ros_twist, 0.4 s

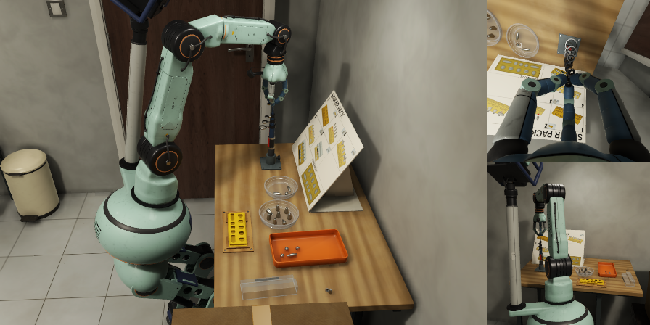R 409 83 279, 0 0 -100, 59 81 0, 7, tips 0 -12 146, 10 6 146, -10 6 146. Base. Camera -214 -1216 987, 30 77 -56, 93 -36 0

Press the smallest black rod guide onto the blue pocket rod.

twist: {linear: {x: 0.000, y: 0.000, z: -0.017}, angular: {x: 0.00, y: 0.00, z: 0.00}}
gripper: {position: 0.000}
thumb: {thumb_x: 0.000, thumb_y: 0.000, thumb_z: 0.000}
index: {index_x: 0.000, index_y: 0.000, index_z: 0.000}
middle: {middle_x: 0.000, middle_y: 0.000, middle_z: 0.000}
cmd_vel: {linear: {x: 0.000, y: 0.000}, angular: {z: 0.000}}
